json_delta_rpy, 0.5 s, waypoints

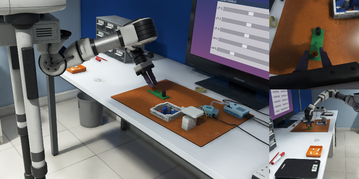R 742 64 797, 30 -53 -79, -87 -49 0, 32. Base. Camera -45 -1137 1384, 45 80 -40, 88 -47 5

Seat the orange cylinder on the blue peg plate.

{"arm": {"position": {"x": -0.3, "y": -0.1, "z": -5.4}, "grip": 0.00}, "base": {"forward": 0.0, "left": 0.1, "turn_left": 0.0}}
